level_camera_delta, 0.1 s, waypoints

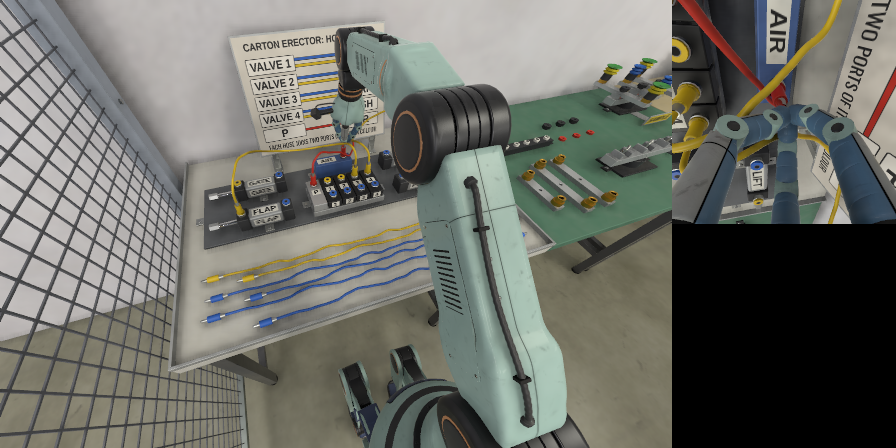R 25 431 642, -6 98 19, 14 -18 97, 0, tips 0 -1 145, 4 8 148, -6 8 148. Base. Head -17 53. Camera 553, 0 80 60, 100 0 0

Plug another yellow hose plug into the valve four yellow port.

R502468489498500500521t500480502i512500498m491500498 B500500500 E501496
